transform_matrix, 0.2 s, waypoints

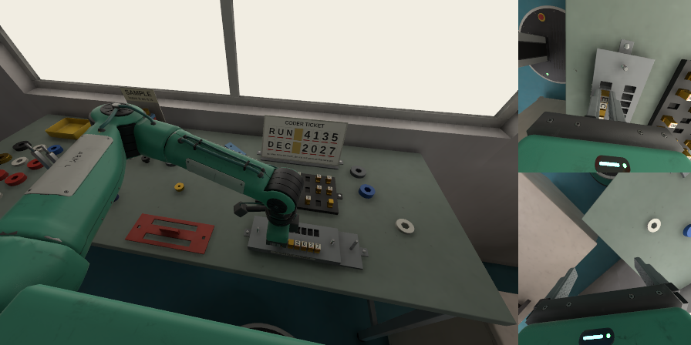R 428 -549 231, 0 -1 -100, 58 81 -1, 110. L 395 7 43, 0 0 -100, 100 -1 0, 15. Base. Camera 134 11 569, 69 12 -72, 17 -99 0
right matrix: -0.812 0.584 -0.005 0.428 0.584 0.812 -0.005 -0.549 0.001 -0.007 -1.000 0.231; gripper: 0.110
left matrix: 0.012 1.000 0.002 0.395 1.000 -0.012 0.000 0.007 0.000 0.002 -1.000 0.043; gripper: 0.015
base: 0.000 0.000 0.000

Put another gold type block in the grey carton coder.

right matrix: -0.812 0.583 -0.005 0.428 0.583 0.812 -0.005 -0.549 0.001 -0.007 -1.000 0.231
left matrix: 0.012 1.000 0.002 0.395 1.000 -0.012 -0.001 0.007 -0.001 0.002 -1.000 0.040; gripper: 0.009
